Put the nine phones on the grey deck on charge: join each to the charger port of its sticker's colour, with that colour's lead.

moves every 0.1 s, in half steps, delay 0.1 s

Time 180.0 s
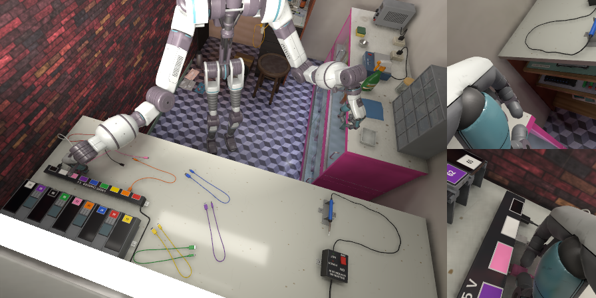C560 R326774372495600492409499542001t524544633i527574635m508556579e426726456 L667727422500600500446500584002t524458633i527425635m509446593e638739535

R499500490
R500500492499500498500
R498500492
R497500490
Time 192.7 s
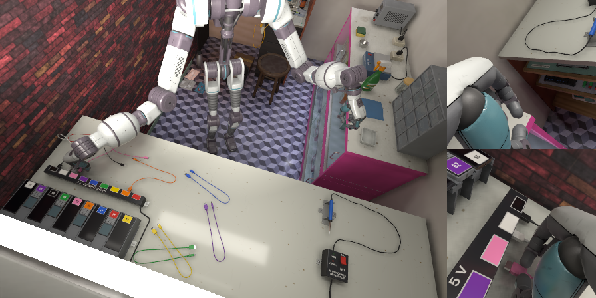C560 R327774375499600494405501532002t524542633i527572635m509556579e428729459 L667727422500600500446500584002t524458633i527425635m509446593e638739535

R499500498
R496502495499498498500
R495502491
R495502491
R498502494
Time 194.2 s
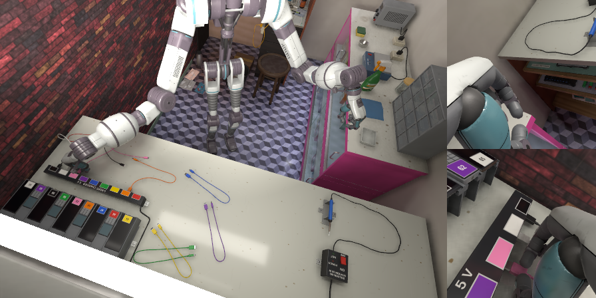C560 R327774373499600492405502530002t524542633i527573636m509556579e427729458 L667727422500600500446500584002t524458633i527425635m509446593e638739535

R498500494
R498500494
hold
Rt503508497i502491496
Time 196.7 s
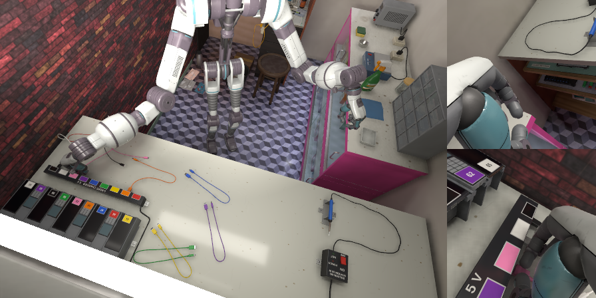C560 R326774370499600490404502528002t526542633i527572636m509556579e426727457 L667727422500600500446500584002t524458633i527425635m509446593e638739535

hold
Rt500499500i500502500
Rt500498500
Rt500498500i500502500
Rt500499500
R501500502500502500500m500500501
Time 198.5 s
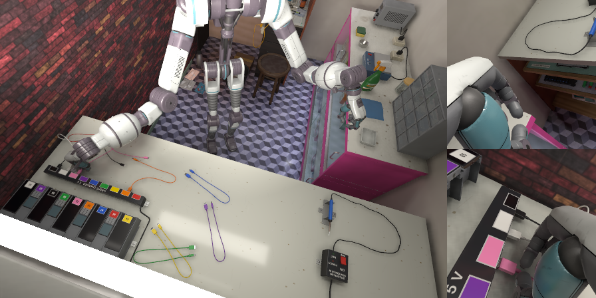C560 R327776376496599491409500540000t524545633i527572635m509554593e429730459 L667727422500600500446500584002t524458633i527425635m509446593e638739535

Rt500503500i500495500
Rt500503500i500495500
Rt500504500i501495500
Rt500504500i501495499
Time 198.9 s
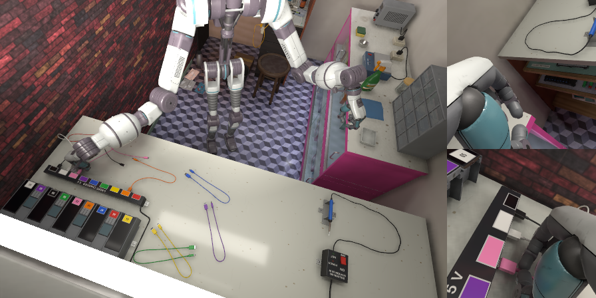C560 R327776376496599491409500540000t524548634i527567636m509554593e429730459 L667727422500600500446500584002t524458633i527425635m509446593e638739535

R500496500t500505499i501495498
R500494500t500503498
R499498496t501508495i501491495m500500497
R500502492t502514492i503486491m500499496
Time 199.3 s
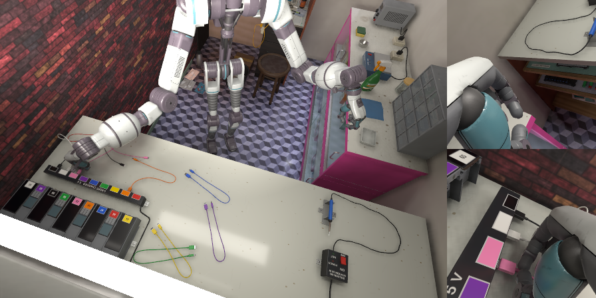C560 R327775376496599491409500540000t524548634i528566636m509554593e429730459 L667727422500600500446500584002t524458633i527425635m509446593e638739535

R499502490t502515492i503486491m500499496
R498502488m500500496
R498502486m500500496
R497500484i503486491m500500496
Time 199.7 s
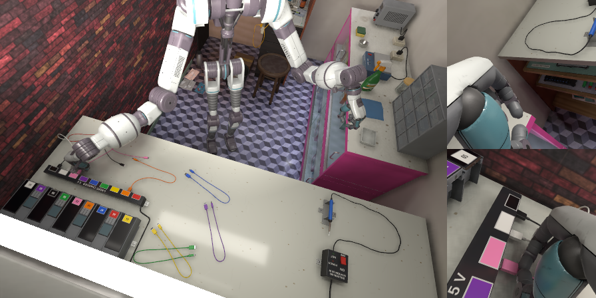C560 R327775375496599491409500541000t524549634i528565636m509554587e428729458 L667727422500600500446500584002t524458633i527425635m509446593e638739535

R497500484m500500496
R498502486m500500496
R498502486m500500496
Rm500501497
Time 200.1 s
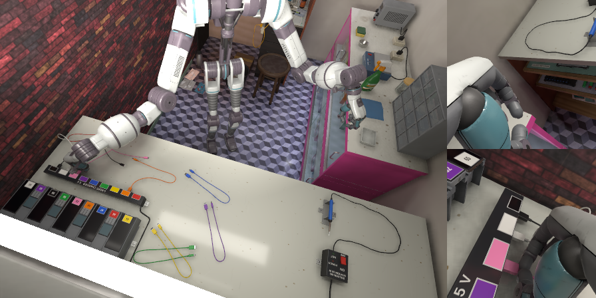C560 R327775374496599490409500541000t523550634i528565636m509554582e428728457 L667727422500600500446500584002t524458633i527425635m509446593e638739535

Rm500501498
Rm500502498
Rt503514492
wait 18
R499502496
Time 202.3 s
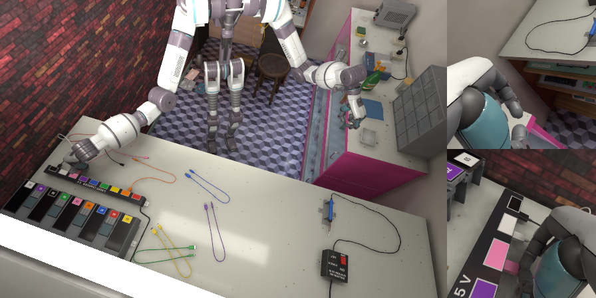C560 R327775374496599490409500541000t523550634i528565636m509556579e428728457 L667727422500600500446500584002t524458633i527425635m509446593e638739535

R501500502
R501500502t502508494i502492494m500499503
Rt501497498i500504498m500498509
Rt501490499i499512499m500499509
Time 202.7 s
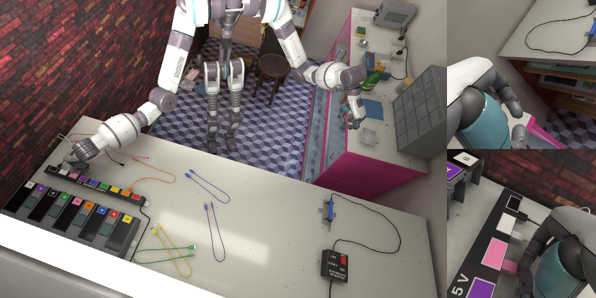C560 R327775374496599490409500540000t523549634i528566636m509555580e428729458 L667727422500600500446500584002t524458633i527425635m509446593e638739535

Rt501489500i498512500m500500508
Ri498509501m500500507
Ri499503501
R500500500t500499500
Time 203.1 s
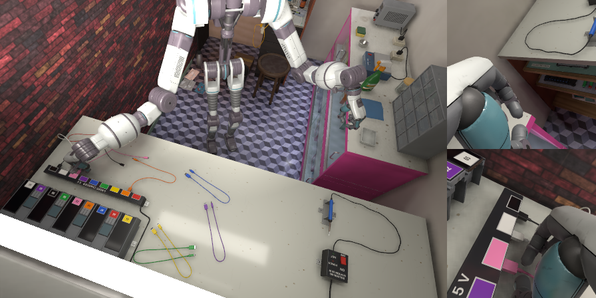C560 R327775374496599491408500540007t524539633i526578635m509554592e428729457 L667727422500600500446500584002t524458633i527425635m509446593e638739535

R500496500
R501478502
R501456502
R502430501
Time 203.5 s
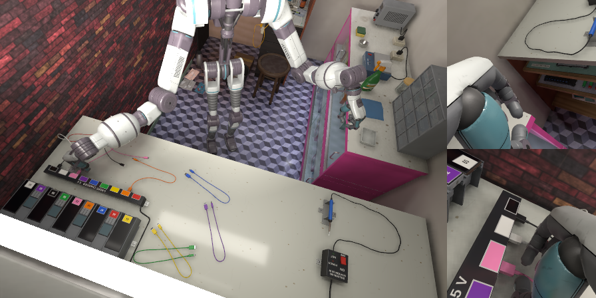C560 R327772374496599490408500540008t524538633i526579636m509554593e428729457 L667727422500600500446500584002t524458633i527425635m509446593e638739535

R503416503
R501418502
R500430500
R500446500
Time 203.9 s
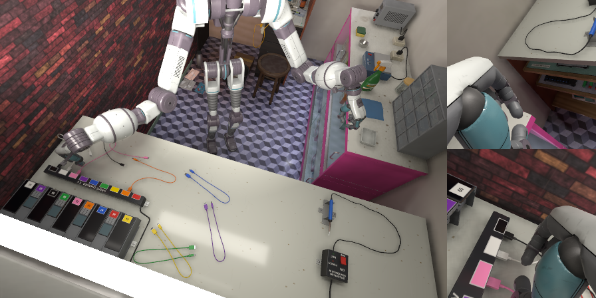C560 R327755375496599490409500540008t524538633i526579636m509554593e429726455 L667727422500600500446500584002t524458633i527425635m509446593e638739535

R500462500
R500480500
hold
hold
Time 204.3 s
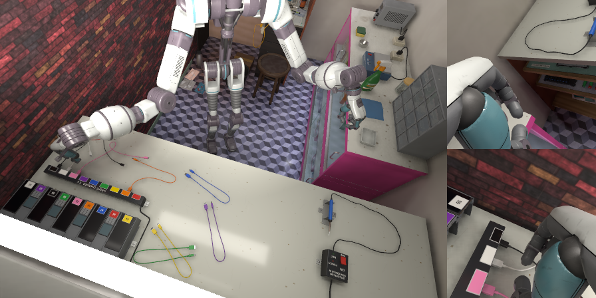C560 R327748375496599491408500540008t524538633i526579636m509554593e428724453 L667727422500600500446500584002t524458633i527425635m509446593e638739535

hold
B501499500
B508495500
B521487499
B533479499
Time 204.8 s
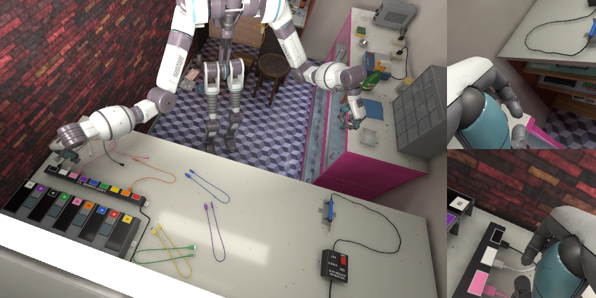C560 R327747374496599490408500540008t524538633i526579636m509554593e428724452 L666727421500600500446500584002t524458633i527425635m509446593e638739534

B539476499
B536478499
B526484499
hold
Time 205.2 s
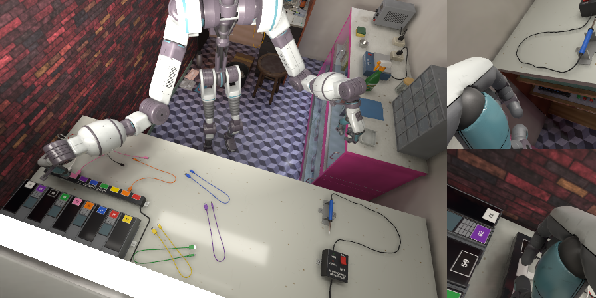C560 R319750354496600491409500541008t524538633i526579636m509554593e422724436 L658728400500600501446499584002t524458633i527425635m509446593e632739517

hold
hold
hold
hold
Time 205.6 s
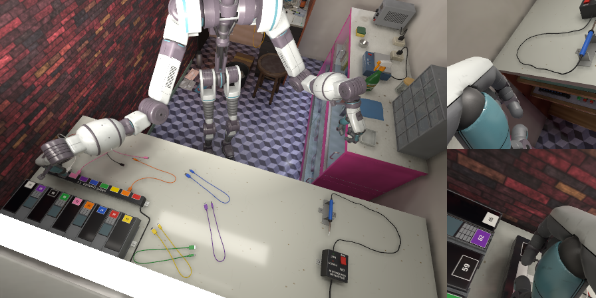C560 R320747356496599490409500541008t524538633i526579636m509554593e420724433 L659727402500600500446500584002t524458633i527425635m509446593e631739514

hold
hold
hold
hold
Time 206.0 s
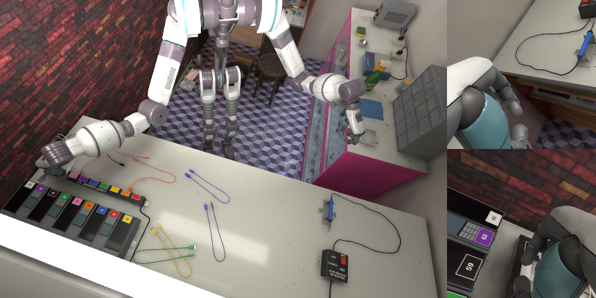C560 R319749355496599491409500541008t524538633i526579636m509554593e421724433 L659727400500600500446500584002t524458633i527425635m509446593e631739514

hold
R500506521500496500500t500501500
R502510547500488500500
R504516582500474500500
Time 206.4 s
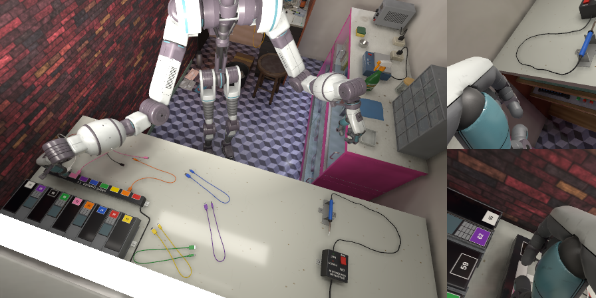C560 R320749358496599490408500539007t524538633i526579636m509554593e421726434 L659727400500600500446500584002t524458633i527425635m509446593e631739514

R505516605500462500500
R506526622500450500500
R507534625500442500500e507584634
R505544618502446499500e501570634
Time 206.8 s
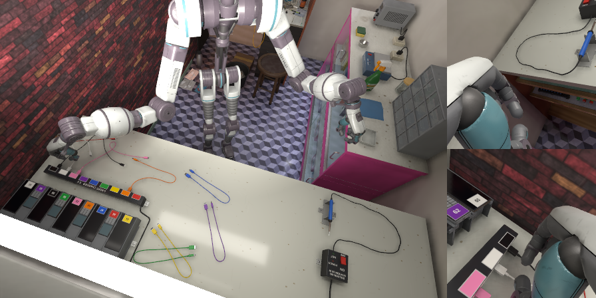C560 R321754381499599489400500508007t524539633i526579636m509554593e425742453 L659727401500600500446500584002t524458633i527425635m509446593e631739514

R504548603502452499500e500552621
R502546583499464498500
R503544566499474498500
R503536545499486498500
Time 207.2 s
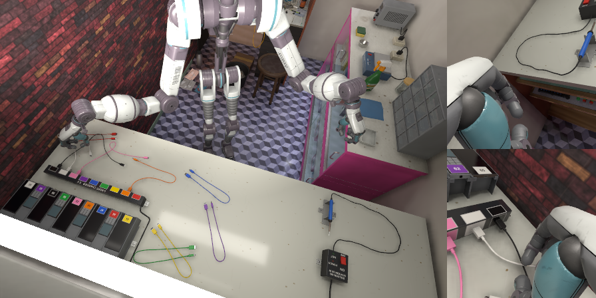C560 R322763402502599490403500477007t524539633i526579636m509554593e426755479 L659727401500600500446500584002t524458633i527425635m509446593e631739514

R502530529499494498500
R500516515
R499506504
hold
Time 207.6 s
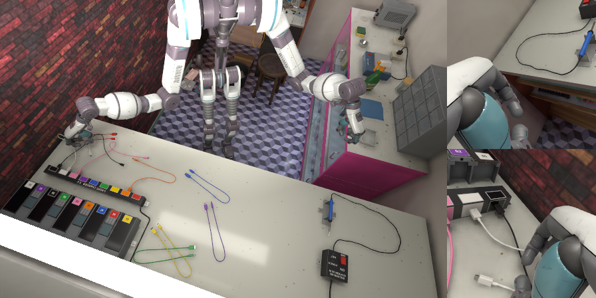C560 R322768408503599490404500472007t524539633i526579636m509554593e427758487 L659727401500600500446500584002t524458633i527425635m509446593e631739514

hold
R509508489t500498500i500501499 L500500500
R520516477500498500500t500496500i500503499
R529524470i500503500
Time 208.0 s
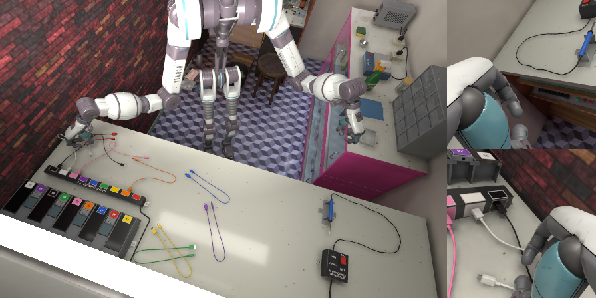C560 R323769406504599490404501472008t524538633i526579635m509554593e428758487 L659727401500600500446500584002t524458633i527425635m509446593e631739514

R530528470
R526532475
R514532483
R506526492
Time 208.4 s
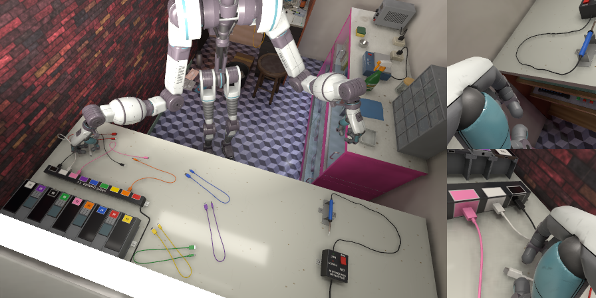C560 R329775401503599490404500471012t524535633i526581635m509554593e432758486 L659727401500600500446500584002t524458633i527425635m509446593e631739514

R503518497
R505510503
R509504503
R510500505
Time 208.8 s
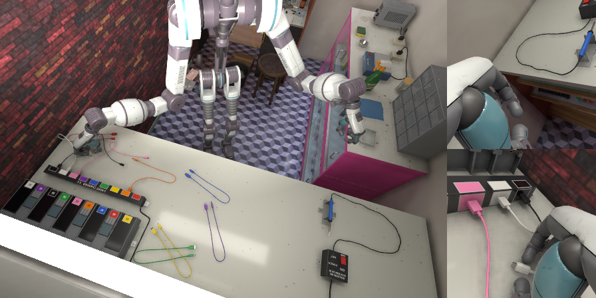C560 R330779400504599490404500471012t524535633i526582635m509554593e434759486 L659727401500600500446500584002t524458633i527425635m509446593e631739514

R509500503
R509500503
R509500501
R502494501
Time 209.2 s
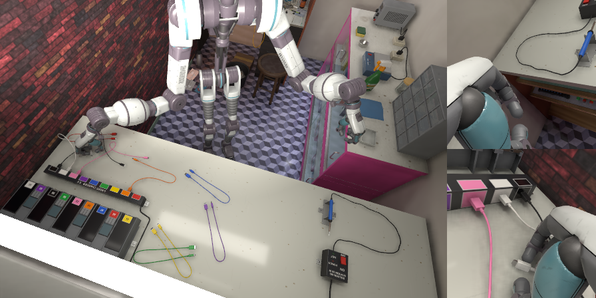C560 R332779401503599490404500471012t524535633i526582635m509554593e436760487 L659727401500600500446500584002t524458633i527425635m509446593e631739514

R498486499
R493478498
R493476498
R496482499
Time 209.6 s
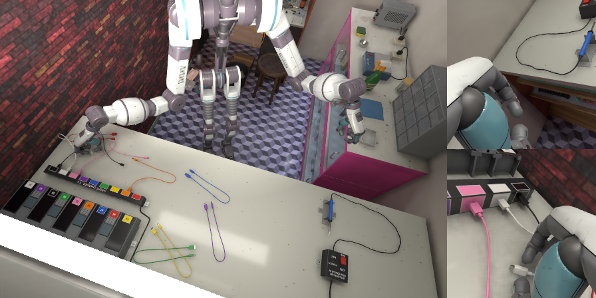C560 R331775401504599490404500471012t524535633i526582635m509554593e435759486 L659727401500600500446500584002t524458633i527425635m509446593e631739514

hold
hold
hold
hold
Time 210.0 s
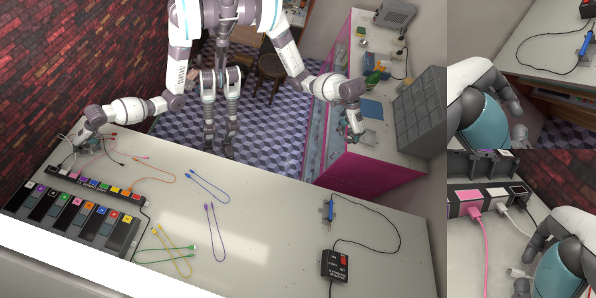C560 R331774401504599490404501471012t524535633i526582635m509554593e434759486 L659727401500600500446500584002t524458633i527425635m509446593e631739514

hold
hold
R493514498502492499500
R489528497502486499500t500502500i500497499m500500499
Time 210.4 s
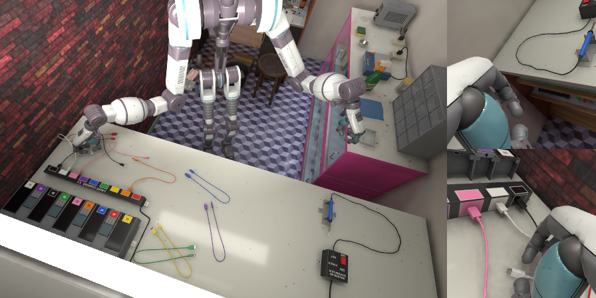C560 R331774400504599490404501471012t524535633i526582635m509554593e434759486 L659727401500600500446500584002t524458633i527425635m509446593e631739514

R489530499500490500500t500501501i500498500m500501500
R496522501t500501500i500499500
R500512500t500503499i500497499m500500498
Rt500501500i500499500m499500500
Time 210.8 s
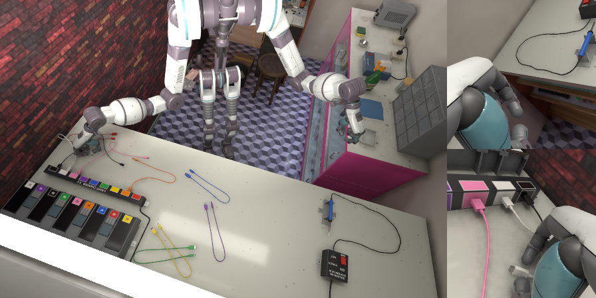C560 R329779400504599491406501465010t524536633i526580635m509555593e432759488 L659727401500600500446500584002t524458633i527425635m509446593e631739514

Rt500501500i500498500
Rt500503499i500496499m500500497
Rt500505498i501494498
Ri501494498m501500496
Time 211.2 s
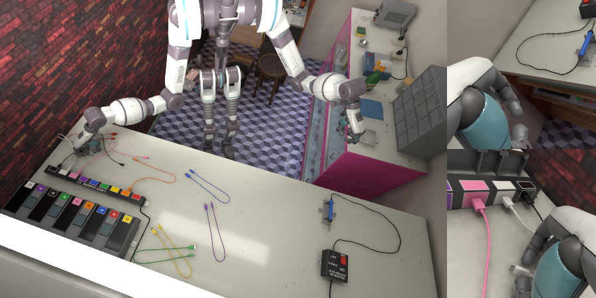C560 R329779400504599490406500465005t524539632i527576634m508554590e432759488 L659727401500600500446500584002t524458633i527425635m509446593e631739514

R502502501t501504499m500500496
R500498500t500503500i500497500m500500496
R500490500t500503500m500500496
R500482500t500503500i500497500m500500496
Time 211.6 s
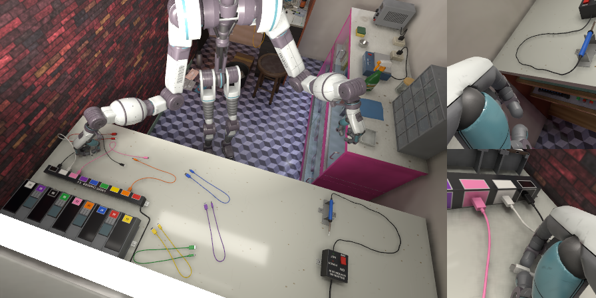C560 R330779400504599491406501465000t525544631i527571633m509555585e432759488 L659727401500600500446500584002t524458633i527425635m509446593e631739514

R500470500t500504500i500496500m500500496
R500460500t500502500i500498500m500500496
R500470500t500501500i500500501m500501497
Rt500502500i500499501m500501499
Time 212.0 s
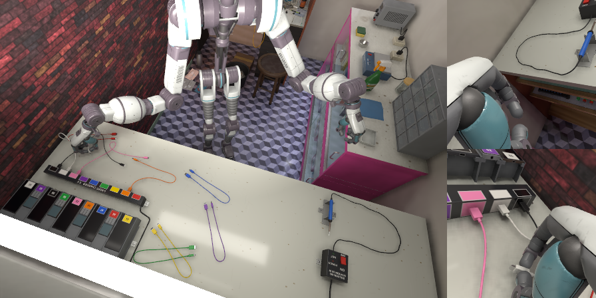C560 R330772400504599490406500465000t524545632i528569633m509555580e431758487 L659727401500600500446500584002t524458633i527425635m509446593e631739514

Rm500500501
Rm500500502
R503500497t500503499i500498499
R518500484
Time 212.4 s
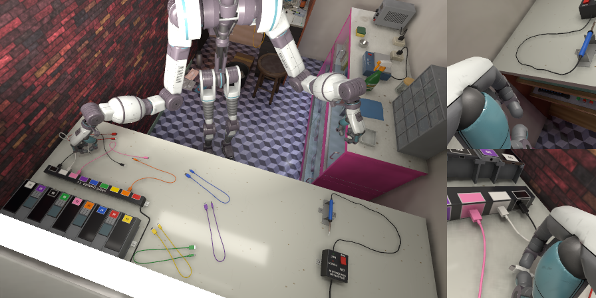C560 R330772400504599491406501465000t524545633i527570635m509555581e431758487 L659727401500600500446500584002t524458633i527425635m509446593e631739514

R536500466t501503499
R551500453
R559500446
R560500444
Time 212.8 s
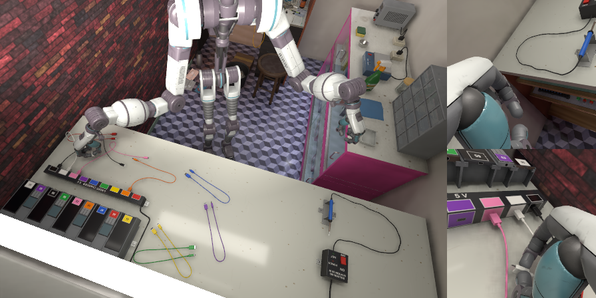C560 R338772393504599491406501465000t524545633i527569634m509555581e435758483 L659727401500600500446500584002t524458633i527425635m509446593e631739514

R560500444e525500480
R557508447500498500500i500497499e501502502
R550514451e475504522
R532522467t500504498m500500499e464502532
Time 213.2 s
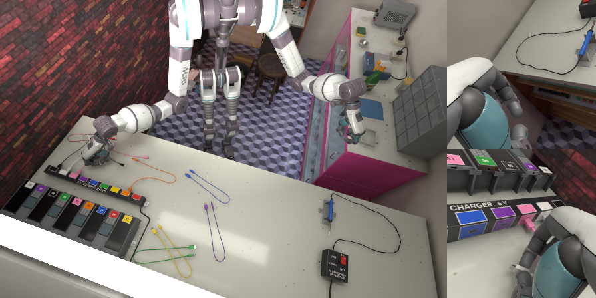C560 R351773381504600491407500464000t524545633i527569634m509555581e440758480 L659727401500600500446500584002t524458633i527425635m509446593e631739514

R515532487i501496499e465502536
R503522497t501505498i501496498m500500498e476502524
Rt501504498
Rt501503499i500499500
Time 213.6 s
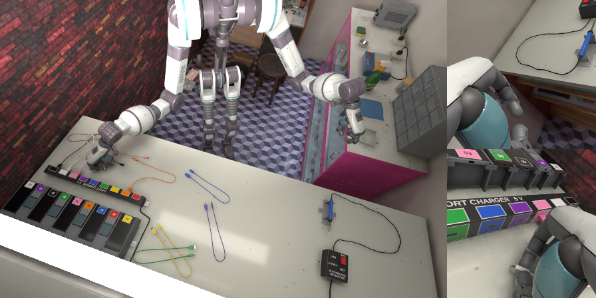C560 R354778378504600491407500464000t524546633i528568634m509555580e433759486 L659727401500600500446500584002t524458633i527425635m509446593e631739514

Ri500499500m500500501
R500500500
R500506500m500500502e494500506
R500510500t500502499e486500515
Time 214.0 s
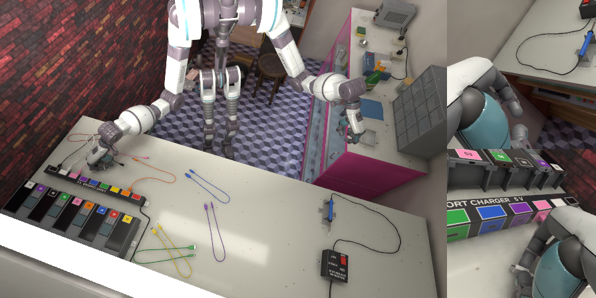C560 R354777378504599491407501464000t524546633i528569635m509555580e433759486 L659727401500600500446500584002t524458633i527425635m509446593e631739514

R500510500t500501500i500499500m500499500e485500513
Rt500499500i500501500m500500499
hold
R500504500t500499500i500501500
